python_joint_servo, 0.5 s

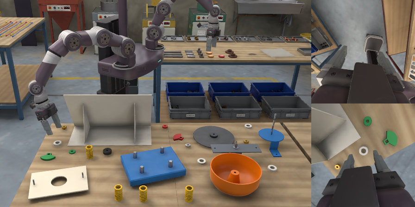R joints 113 62 13 67 20 49 -134, -68 -637 88, 30 5 -95, 12 -99 -1, 60. L joints 18 20 -5 115 0 50 -19, 398 300 333, 0 0 -100, 0 -100 0, 94. Torso joints 839. Base. Camera 989 -1611 914, -41 80 -45, 89 46 2
right.servo_j([1.972, 1.078, 0.235, 1.162, 0.341, 0.861, -2.341])
right.gripper.move(0.060)
left.servo_j([0.323, 0.346, -0.080, 2.011, 0.000, 0.866, -0.323])
left.gripper.move(0.094)
torso.move(0.839)
base.move(0.000, 0.000, 0.000)

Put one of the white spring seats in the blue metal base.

right.servo_j([1.960, 1.120, 0.262, 1.150, 0.385, 0.805, -2.379])
left.servo_j([0.321, 0.346, -0.080, 2.011, -0.001, 0.865, -0.321])
